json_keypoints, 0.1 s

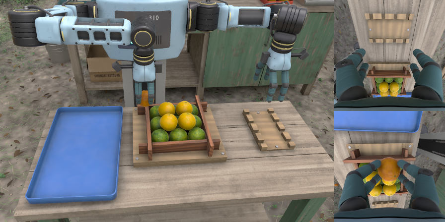R 356 -7 165, -7 -1 -100, -100 -1 7, 32, tips 19 -24 130, 19 25 131, -19 28 131, -19 -27 131. L 380 389 200, 0 0 -100, 100 1 0, 100, tips 19 58 131, 19 -58 131, -19 -58 131, -19 58 131. Base. Camera 1055 -17 692, -76 9 -65, 10 99 3
{"right": {"points": [363.8, -5.8, 285.0, 382.1, -6.6, 163.5, 329.8, -6.9, 167.0], "thumb": [19.0, -23.9, 129.9], "index": [18.6, 24.7, 130.5], "middle": [-18.6, 27.7, 130.9], "ring": [-18.6, -27.3, 130.8]}, "left": {"points": [379.9, 388.6, 320.4, 439.3, 389.2, 200.2, 319.7, 388.6, 200.6], "thumb": [18.6, 57.7, 131.2], "index": [18.6, -58.0, 131.0], "middle": [-18.6, -58.0, 131.1], "ring": [-18.6, 57.9, 131.0]}, "base": [0.0, 0.0, 0.000]}

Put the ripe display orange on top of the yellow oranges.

{"right": {"points": [374.7, 67.2, 294.7, 391.8, 66.9, 174.5, 354.1, 66.6, 175.0], "thumb": [18.9, -18.2, 128.5], "index": [18.6, 13.8, 127.7], "middle": [-18.6, 14.8, 128.0], "ring": [-18.6, -13.8, 127.0]}, "left": {"points": [379.8, 388.9, 320.3, 439.1, 389.3, 200.1, 319.8, 388.6, 200.5], "thumb": [18.6, 57.2, 130.9], "index": [18.6, -57.8, 131.4], "middle": [-18.6, -58.3, 131.0], "ring": [-18.6, 57.5, 131.2]}, "base": [0.0, 0.1, 0.000]}
